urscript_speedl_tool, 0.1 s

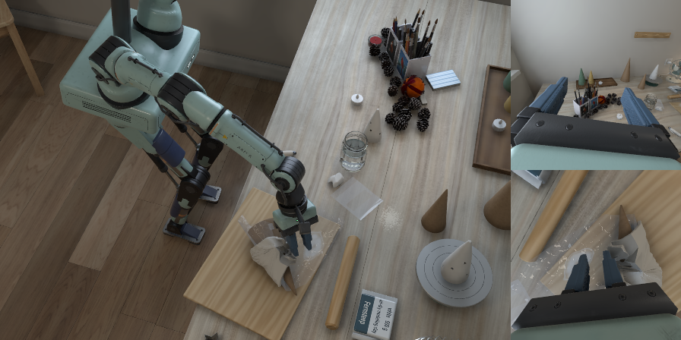R 90 1382 762, 16 94 -31, -89 0 -45, 26. L 137 1049 1546, 87 8 -49, -50 16 -85, 94. Camera 1435, -1 81 58, 100 2 0

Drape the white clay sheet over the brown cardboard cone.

speedl(in_tool([0.000, -0.001, 0.000, 0.00, 0.00, 0.00]), a=5) # right
rq_move(183) # right
speedl(in_tool([0.000, 0.000, 0.000, 0.00, 0.00, 0.00]), a=5) # left
rq_move(0) # left
